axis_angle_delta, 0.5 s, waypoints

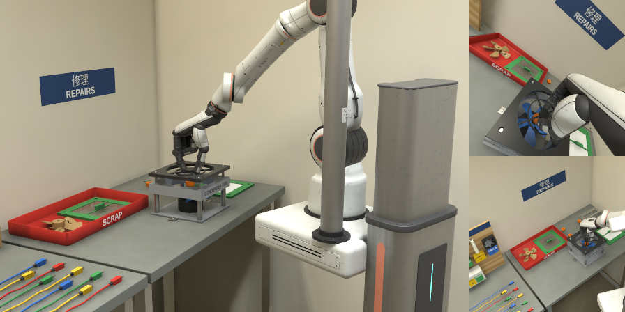R 554 122 140, 3 2 -100, 92 39 3, 12, tips 22 42 176, 22 88 178, 10 64 89, -15 61 79, -31 60 72. Base. Camera -953 1188 605, 75 -62 -23, -64 -77 0

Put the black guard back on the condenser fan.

position: 0.1 0.0 -2.3; rotation: 0.00 -1.00 -0.02 0.1; gripper: 0.0; thumb: 0.2 1.7 -0.5; index: 0.2 -1.5 -0.5; middle: 0.0 -0.1 0.0; ring: 0.0 0.0 0.0; little: 0.1 -0.1 0.1
base: 0.0 0.0 0.0
